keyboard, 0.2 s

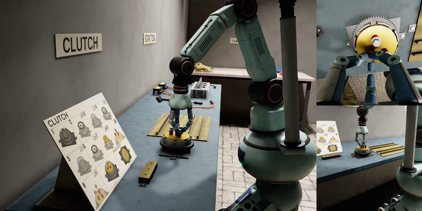R 96 383 1181, 1 100 1, 77 -1 63, 8, tips 0 -11 145, 11 2 145, -8 11 146. Base. Camera 476, 1 24 97, 100 -3 0

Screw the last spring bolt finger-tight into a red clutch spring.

> z2 thumb 0 -2 1 index 3 -1 2 middle -2 2 2
